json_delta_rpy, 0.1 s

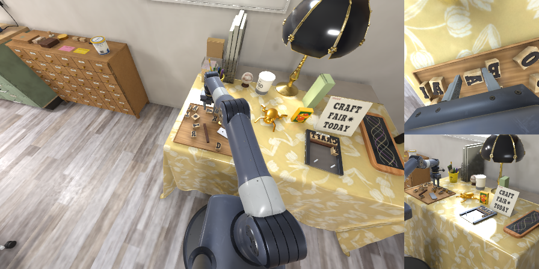R 677 306 36, 0 1 -100, 3 -100 -1, 50. Base. Camera 10 173 751, 54 15 -83, 26 -96 0

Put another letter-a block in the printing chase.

{"arm": {"grip": 0.32}}
